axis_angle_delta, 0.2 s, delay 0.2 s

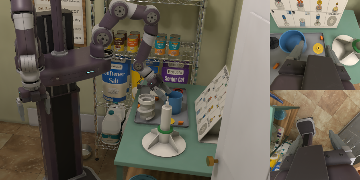R 320 -261 273, 0 0 -100, 0 -100 0, 94. L 278 467 147, 58 44 -68, 61 -80 0, 76. Base. Camera 1469 -553 968, -74 50 -46, 55 84 3

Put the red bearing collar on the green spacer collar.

right position: 0.0 0.0 0.0; rotation: -0.81 -0.59 0.01 0.1
left position: -6.6 8.1 -0.2; rotation: 0.02 0.05 1.00 8.0
base: 0.0 0.0 0.0
